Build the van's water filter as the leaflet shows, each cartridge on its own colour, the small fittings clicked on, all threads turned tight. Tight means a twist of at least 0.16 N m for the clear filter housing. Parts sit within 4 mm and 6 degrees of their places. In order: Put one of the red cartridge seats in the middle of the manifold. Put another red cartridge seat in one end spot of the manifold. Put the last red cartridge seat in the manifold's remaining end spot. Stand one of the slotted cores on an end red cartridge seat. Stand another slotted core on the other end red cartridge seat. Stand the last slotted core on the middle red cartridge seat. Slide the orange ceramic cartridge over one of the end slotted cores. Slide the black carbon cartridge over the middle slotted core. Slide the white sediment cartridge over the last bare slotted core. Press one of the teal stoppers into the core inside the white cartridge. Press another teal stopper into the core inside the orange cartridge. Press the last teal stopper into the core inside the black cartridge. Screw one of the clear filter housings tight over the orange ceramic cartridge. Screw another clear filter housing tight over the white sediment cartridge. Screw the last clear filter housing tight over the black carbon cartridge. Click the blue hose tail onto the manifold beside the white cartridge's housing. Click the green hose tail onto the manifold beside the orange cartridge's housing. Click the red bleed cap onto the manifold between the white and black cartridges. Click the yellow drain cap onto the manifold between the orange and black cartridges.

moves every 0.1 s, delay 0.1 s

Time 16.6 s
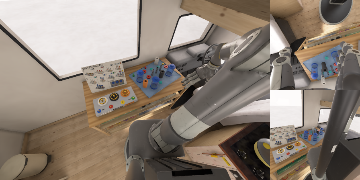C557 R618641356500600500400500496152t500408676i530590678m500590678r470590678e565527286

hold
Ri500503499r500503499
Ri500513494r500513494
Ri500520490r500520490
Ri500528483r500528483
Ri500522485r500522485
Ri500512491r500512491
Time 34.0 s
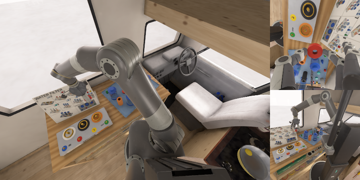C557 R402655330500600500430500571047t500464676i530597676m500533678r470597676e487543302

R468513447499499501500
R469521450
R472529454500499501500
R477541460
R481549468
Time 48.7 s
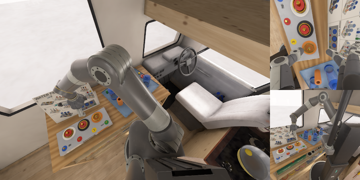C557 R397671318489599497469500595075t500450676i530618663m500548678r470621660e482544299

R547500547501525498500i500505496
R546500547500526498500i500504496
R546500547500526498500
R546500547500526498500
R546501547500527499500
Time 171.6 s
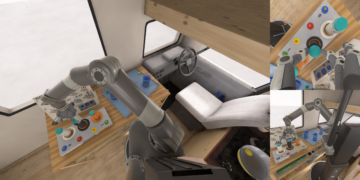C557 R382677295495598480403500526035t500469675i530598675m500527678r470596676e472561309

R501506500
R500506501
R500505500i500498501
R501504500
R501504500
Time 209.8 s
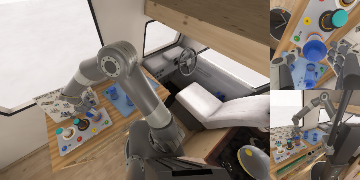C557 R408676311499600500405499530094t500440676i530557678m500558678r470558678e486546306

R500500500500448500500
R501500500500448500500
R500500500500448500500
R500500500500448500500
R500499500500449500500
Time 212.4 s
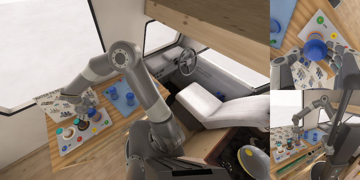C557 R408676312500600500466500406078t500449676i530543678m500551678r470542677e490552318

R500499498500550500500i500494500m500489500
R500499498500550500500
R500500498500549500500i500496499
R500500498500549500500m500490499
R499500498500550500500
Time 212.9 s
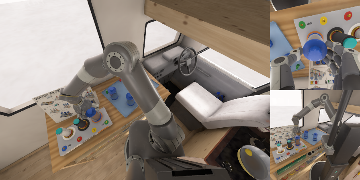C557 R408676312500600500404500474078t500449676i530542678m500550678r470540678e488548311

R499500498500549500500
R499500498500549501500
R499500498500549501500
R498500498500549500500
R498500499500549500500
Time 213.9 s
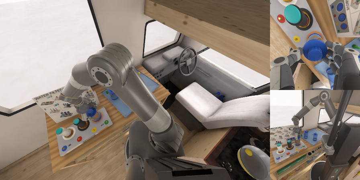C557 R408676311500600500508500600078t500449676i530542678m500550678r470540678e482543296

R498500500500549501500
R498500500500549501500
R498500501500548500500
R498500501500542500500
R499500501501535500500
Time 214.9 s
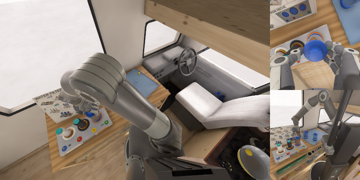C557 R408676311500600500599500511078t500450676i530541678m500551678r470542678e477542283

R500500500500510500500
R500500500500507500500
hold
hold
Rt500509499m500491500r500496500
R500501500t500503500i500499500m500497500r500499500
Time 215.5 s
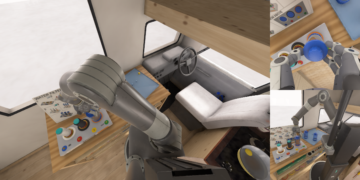C557 R408676311500600500600500501078t500450676i530541678m500551678r470542678e477542282

Rt500499500i500501500m500501500r500501500
R500499500t500498500i500502500m500502500r500502500
R501489500t500497500i500504500m500503500r500503500
R504477501500500501500t500496500i500505500m500504500r500504500
R516466508500494500500t500488500i500517500m500511500r500516500
R529464516500486500500t500487500i500519500m500513500r500518500
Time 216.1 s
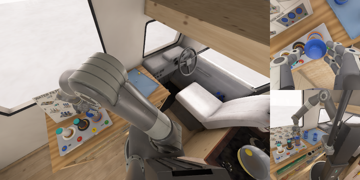C557 R409671312500600500600500500085t500447676i530545678m500555678r470545678e480540281

R542474524500477500500t500490500i500515500m500508500r500515500
R552488528500470499500m500501500
R552499529500466499500
R549505527500465499500
R542507523500469499500
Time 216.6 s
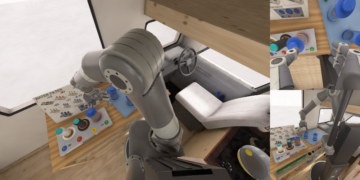C557 R431660324499600501589500545106t500435676i530563678m500564678r470563678e498530284

R534507518500474499500
R527507514500479499500
R523507513500481500500
R530509517500477500500
R539511522500471499500
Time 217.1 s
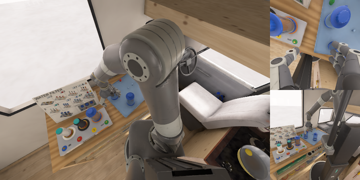C557 R450664334499600500557500582106t500435676i530563678m500564678r470563678e507528289

R546513525500467499500
R550515527500466500500
R551515527500469500500
R547514525500473500500
R534512518500482500500
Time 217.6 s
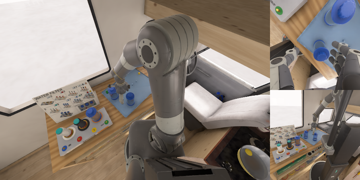C557 R475672348499600500501500600106t500435676i530563678m500564678r470563678e515528297

R520509511501490499500
R509505505501495499500
hold
hold
hold
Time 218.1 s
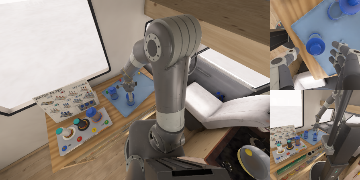C557 R486676354500600500481500598106t500435676i530563678m500564678r470563678e519530302

R500500500
hold
hold
R501505501t500505500i500496500m500497500r500496500
R501511502t500506500i500495500m500496500
R501516502t500505500r500495500
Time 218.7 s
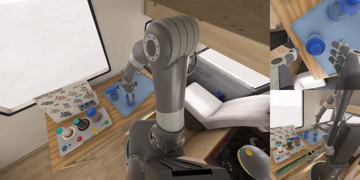C557 R486678354500600500481500598103t500436676i530562678m500563678r470562678e518530303

R501518502i500495500m500496500r500495500
R501516500i500495500m500496500r500495500
R501512500t500501500i500495500m500496500r500495500
R500508500t500502500i500495500m500496500r500495500
R500504500t500503500i500495500m500496500r500495500
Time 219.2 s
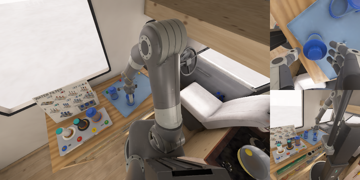C557 R487686355500600500481500598095t500440676i530555678m500557678r470555678e516534309

Rt500504500i500495500m500496500r500495500
Rt500504500i500495500m500495500r500495500
Rt500504500i500495500r500495500
Rt500504500i500495500m500495500r500495500
Rt500504500i500495500m500495500r500495500
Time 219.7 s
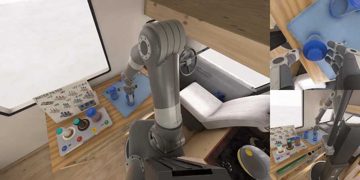C557 R486687355500600500481500598085t500444676i530548678m500552678r470548678e515534310

Rt500504500i500495500m500500499r500495500
Rt500499500i500495500m500501500r500495500
Rt500499500i500495500r500495500
Ri500495500r500495500
Ri500495500r500495500
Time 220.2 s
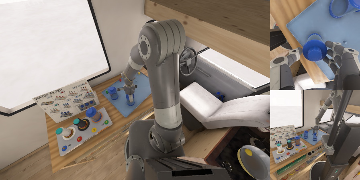C557 R486687355500600500481500598083t500445676i530540678m500551678r470540678e515534310

Ri500500499r500495500
Rt500503500i500499500m500499500r500499500
Rt500511499i500496499m500495499r500497499
Rt500518498i500492499m500492499r500493498
Rt500519498i500490498m500491499r500491498
R500498500t500519498i500488498m500490499r500489498
R500490500r500488498
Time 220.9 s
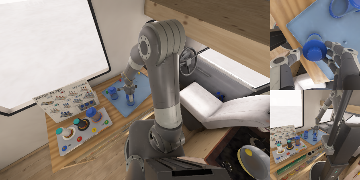C557 R487687355500600500481500598078t500448676i530539678m500549678r470538678e515534310

R500482500
R500476500r500489498
R500475500
R500484500
hold
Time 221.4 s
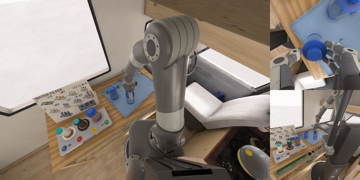C557 R486677355500600500481500598078t500448676i530538678m500549678r470538678e519530303

hold
hold
R501488500
R500474500
R497458498500499500500
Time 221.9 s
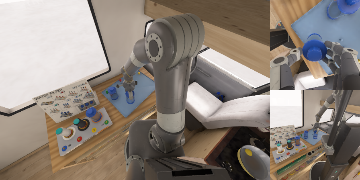C557 R487672355500600500481500598078t500448676i530538678m500549678r470538678e520529300

R492447494500497500500
R483443489500492500500
R474445484499488499500
R463453479499482499500
R455462474499476500500
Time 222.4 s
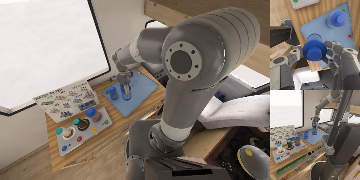C557 R479647350500600501471499596078t500448676i530538678m500549678r470538678e525522282

R450472470499472500500
R448480469500468500500
R447487469500466500500
R449492469500465500500
R451496470499464500500
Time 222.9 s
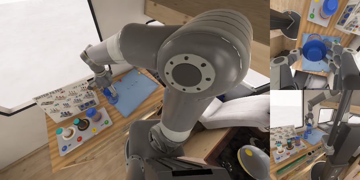C557 R449632332500600501420500560078t500448676i530538678m500549678r470538678e523522278

R452497471499464501500
R453497472500465501500
R454497472500465501500
R454498472500464500500
R454498473500464500500
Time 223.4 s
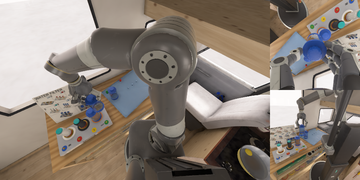C557 R423630316500600500400500494078t500448676i530538678m500548678r470538678e511526286

R454498473499465501500
R454498472500465501500
R453497472500465501500
R451498470500465501500
R450499470500465501500
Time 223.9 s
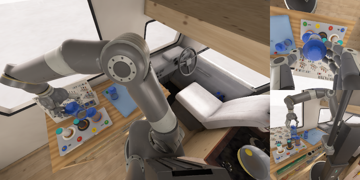C557 R396629301501600500427500431078t500448676i530538678m500548678r470538678e494535294

R448500468500465501500
R446503468500466501500
R446507467500468501500
R449514469500473501500
R456519473500479501500
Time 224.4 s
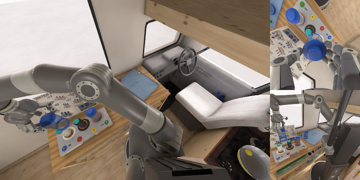C557 R370631285501600500479500402078t500448676i530538678m500548678r470538678e468554291

R473522484500488501500
R488520494500495501500
R498510500
R500502501
hold
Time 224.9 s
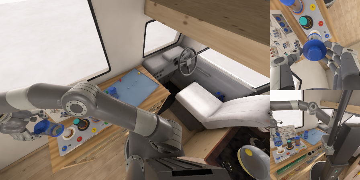C557 R356642276501600500500500400078t500448676i530538678m500548678r470538678e454569284

hold
hold
hold
hold
R501508499
R501519499500500501500
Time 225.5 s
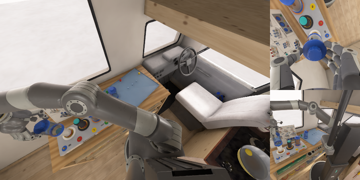C557 R356642277500600500500500400078t500448676i530538678m500548678r470538678e455569285

R500532500
R500539501
R501543500e495515512
R501541500e495516511
R501533500e495513506
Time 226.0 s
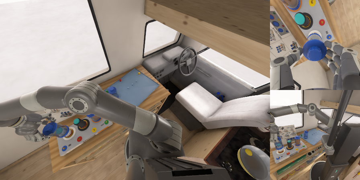C557 R356660276500600500500500400078t500448676i530538678m500548678r470538678e453573289

R500523500e496509503
R500515500e497506502
R501510501e499503502
R501505501e499502501
R501503500e499501500
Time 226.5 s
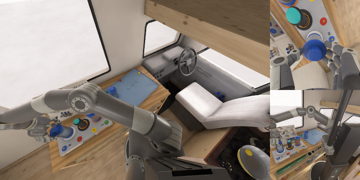C557 R356672276500600500500500400077t500448676i530538678m500548678r470538678e451578291

hold
hold
hold
R501503499500503500500t500517498i500490498m500492500r500490498
R501503499500509500500t500516499r500491499
R501503499500517500500t500515499i500491499m500493500
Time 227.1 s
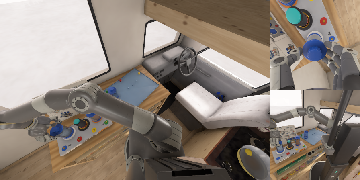C557 R356673277499600499499499400077t500448676i530538678m500548678r470537678e451578291

R500503499500525500500t500514499i500492499r500492499
R500500500500536500500m500494500
R501499500500545500500
R501499500500548500500t500513499
R501499500500548500500
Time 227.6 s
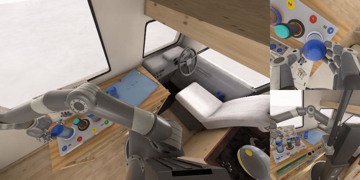C557 R356673276499600499451499413078t500447676i530538678m500549678r470538678e451577289

R501499499500549500500
R501499499500549500500
R501499499500548500500
R501499499500548500500
R501499499499549500500e499499495
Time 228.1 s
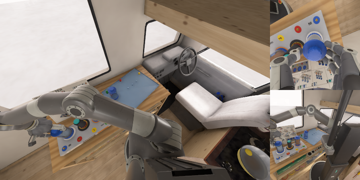C557 R356674277499600501400499497078t500447676i530538678m500549678r470538678e451575284

R501499498499549500500
R501499498500548500500
R501500498500548500500
R501499498500549500500
R501499497500549500500
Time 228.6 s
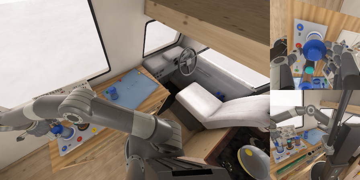C557 R356674277499600501439498579078t500448676i530538678m500549678r470538678e451573280

R500500497499548500500
R500499497499548501500
R500499498500548501500
R499500497500548500500
R499500498499549500500
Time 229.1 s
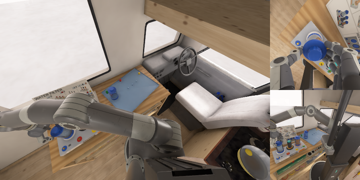C557 R356674277500600501519499598078t500448676i530538678m500549678r470538678e450573274

R499499498499548501500e498500494
R499499498500543500500
R499499498500536500500
R499499498500526501500
R499499498500516501500
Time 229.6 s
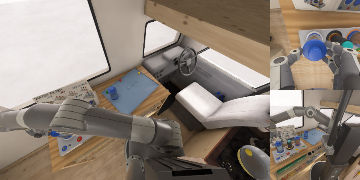C557 R356674277502600501591498542078t500448676i530538678m500549678r470538678e449574270

R498499498500508500500
hold
hold
R499500499500498501500t500509500i500493499m500494500r500493499
R499500499500496501500t500503500i500498500m500498500r500498500
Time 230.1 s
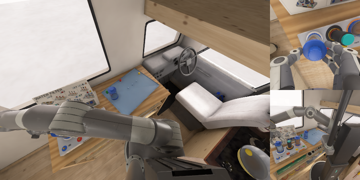C557 R356674276502600501596498526078t500448676i530539678m500549678r470538678e449574269

R499500499499490500500t500499500i500501500m500501500r500501500
R499500499499483500500t500498500i500502500m500502500r500502500
R499500498500472501500t500497500i500503500m500503500r500503500
R500500499500462501500t500495500i500504500m500504500r500504500
R500501500500456500500t500491500i500518500m500510500r500519500
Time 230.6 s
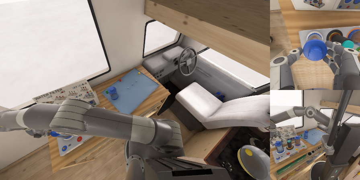C557 R356674276501600500589499545082t500447676i530542678m500552678r470541679e449573270

R500501501500452500500t500494500i500519499r500518499
R500500500500451500500t500497499i500512499m500504499r500512499
R501499500500451500500i500503499m500498499
R501500500499451500500t500501500i500498500m500497500
R500500500499451500500e501502514
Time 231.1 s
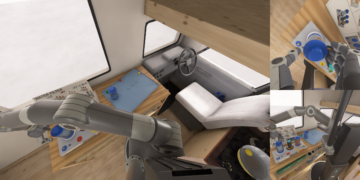C557 R356674276500600501512499599096t500440676i530559678m500559678r470558678e450573275

R500500500500452500500
R501500501500452500500
R501500500500451500500
R500500500500451500500
R500500500500451499500
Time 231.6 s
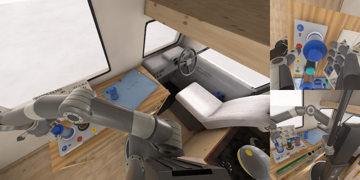C557 R356674276499600500426499568094t500440676i530558678m500558678r470558678e451574281

R500500500500451499500
R501500500500452500500
R501500501500452500500
R500500500500451500500
R500500500500452500500
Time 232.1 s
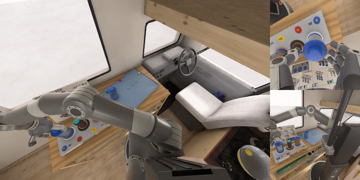C557 R356674276500600500401500489094t500440676i530558678m500558678r470558678e451576285

R500500500500457500500
R501500500500464500500
R500500500501474500500e499504505
R500500500501484500500
R500500500500492500500
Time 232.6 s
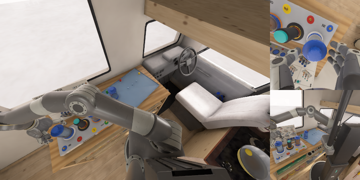C557 R356674276500600500443500418094t500440676i530558678m500558678r470558678e451578288

hold
hold
Rt500503500i500496500m500496500r500496500
R501500500500501500500t500510500i500488500m500488500r500488500
R501500500500503500500t500510500i500488500r500488500
R500499501500505500500t500509500i500488500m500488500r500488500
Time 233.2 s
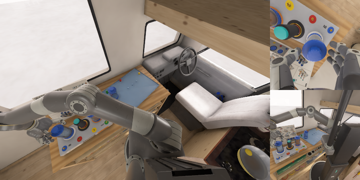C557 R356675276500600500449500414091t500441676i530556678m500556678r470556678e451578289

R500499500500511500500t500495500i500488500m500500499r500488500
R500500500500517500500t500501500i500499500m500499500r500499500
R500500500500527500500t500506500i500501500m500497500r500501500
R500500500500537500500t500512499i500500499m500494500r500500499
R500499500500544500500t500513498m500493499
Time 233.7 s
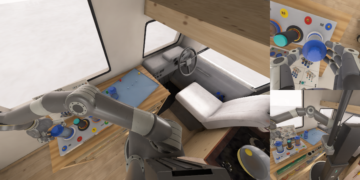C557 R356675276500600500431500428082t500445676i530542678m500550678r470542678e450578288

R500499499500547500500t500513498i500495499m500490499r500495499
R500499499500548500500t500513499i500496500m500489499r500496500
R500499499500548501500i500496500r500496500
R500499499500548501500
R500499499500549500500m500489499
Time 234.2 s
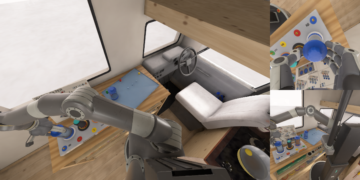C557 R356675276500600500401500516078t500448676i530540677m500550678r470541677e451576284

R500499499500549500500
R500499499500548500500e500499496
R500499499499548500500
R500499499499549501500
R500499499500549500500
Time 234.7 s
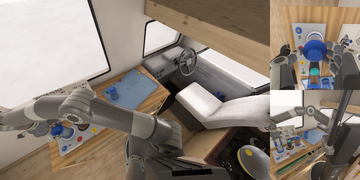C557 R356675276500600500455500589078t500449676i530540678m500550678r470541678e450575280

R500499499500548500500
R500500499500548500500
R500499500500548500500
R500499499500548500500
R500500499500548501500
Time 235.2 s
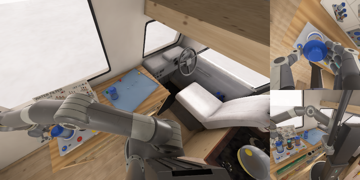C557 R356675276500600500546500589078t500449676i530541678m500550678r470541678e450574275

R500499499500543501500
R500499499500537500500
R500499499500526500500
R501499499500516500500
R501499499500508500500
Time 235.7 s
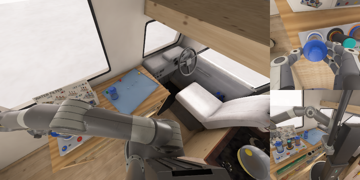C557 R356675276500600500594500534078t500449676i530541678m500551678r470541678e449573270

hold
hold
R500499499500498501500t500509499m500490499
R500499499500496501500t500503500i500499500m500497500r500499500
R501499499500490500500t500499500i500501500m500501500r500501500
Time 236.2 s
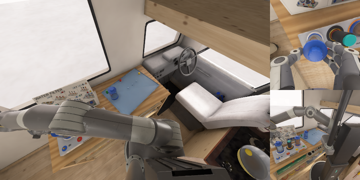C557 R356675276500600500596500527078t500449676i530541678m500551678r470541678e449573269

R500499499500483500500t500498500i500502500m500502500r500502500
R500500499500472500500t500497500i500503500m500503500r500504500
R501500500500462500500t500495500i500504500m500504500r500505500
R500500501500456500500t500491500i500515500m500510500r500514500
R500500501500453500500t500494500i500516500m500508500
